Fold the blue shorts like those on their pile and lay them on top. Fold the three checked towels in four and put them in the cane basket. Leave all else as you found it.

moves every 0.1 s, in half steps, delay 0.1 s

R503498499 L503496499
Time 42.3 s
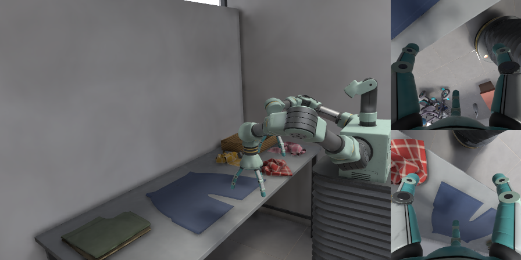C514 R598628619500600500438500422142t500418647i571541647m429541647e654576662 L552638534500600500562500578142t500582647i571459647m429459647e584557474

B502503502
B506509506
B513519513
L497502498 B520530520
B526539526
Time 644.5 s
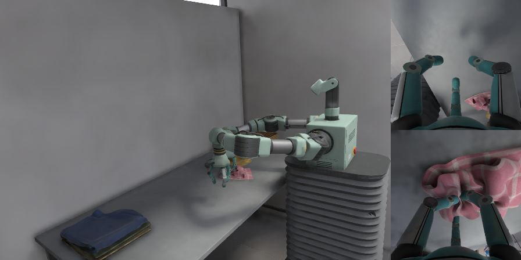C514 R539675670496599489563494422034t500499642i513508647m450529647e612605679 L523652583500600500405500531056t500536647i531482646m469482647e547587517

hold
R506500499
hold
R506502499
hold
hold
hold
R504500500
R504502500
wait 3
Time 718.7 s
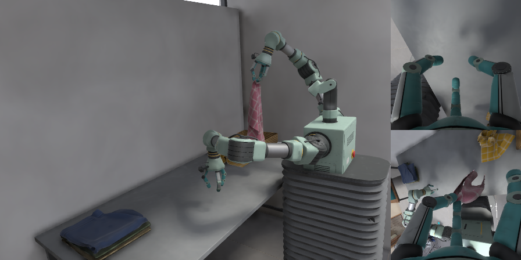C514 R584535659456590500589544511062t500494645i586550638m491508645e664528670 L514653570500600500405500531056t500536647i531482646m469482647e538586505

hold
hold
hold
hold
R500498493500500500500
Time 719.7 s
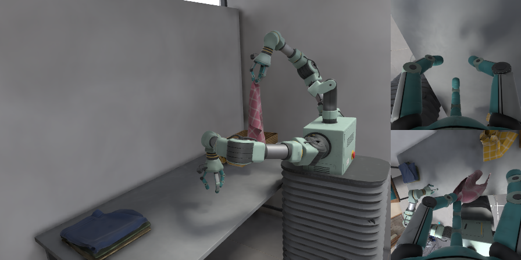C514 R584535658456590499589544510062t500494645i586550638m491508645e663528669 L514652569500600500405500531056t500536647i531482646m469482647e538587503

hold
hold
hold
hold
hold
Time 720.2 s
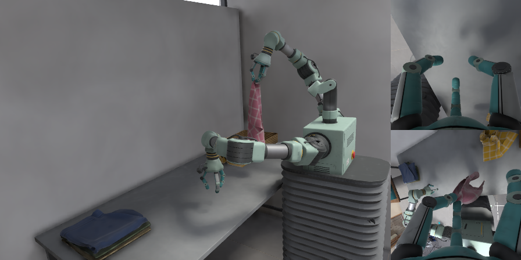C514 R584535658456590499589544510062t500494645i586550638m491508645e663528668 L514652569500600500405500531056t500536647i531482646m469482647e538587503

hold
hold
R504498500
hold
hold
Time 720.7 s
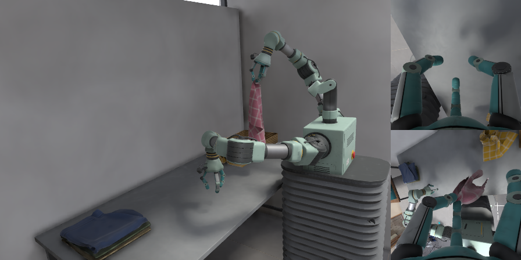C514 R584535658456590499589544510062t500494645i586550638m491508645e663528669 L514652569500600500405500531056t500536647i531482646m469482647e538587503

hold
hold
hold
hold
hold
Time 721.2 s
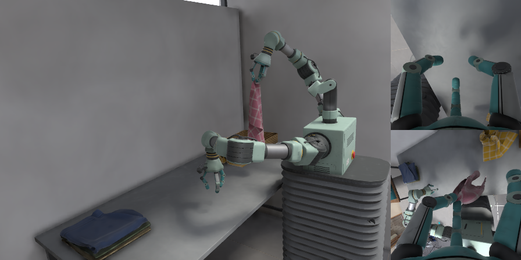C514 R584535658456590499589544510062t500494645i586550638m491508645e663528669 L514652569500600500405500531056t500536647i531482646m469482647e538587503

hold
hold
hold
hold
hold
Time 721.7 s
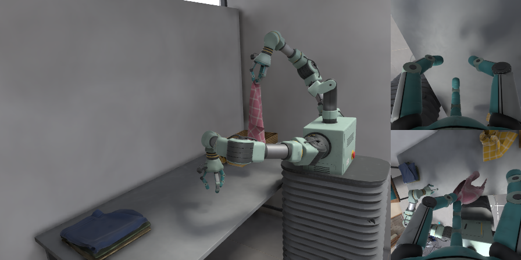C514 R584535659456590499589544510062t500494645i586550638m491508645e663528669 L514652569500600500405500531056t500536647i531482646m469482647e538587503

hold
hold
hold
hold
hold
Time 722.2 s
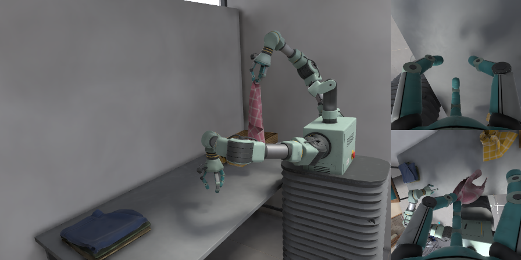C514 R584535658456590499589544510062t500494645i586550638m491508645e663528669 L514652569500600500405500531056t500536647i531482646m469482647e538587503

hold
hold
hold
hold
hold
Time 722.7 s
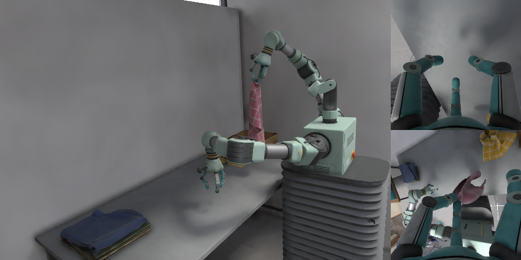C514 R584535658456590499589544510062t500494645i586550638m491508645e663528669 L514652569500600500405500531056t500536647i531482646m469482647e538587503

hold
hold
hold
hold
hold
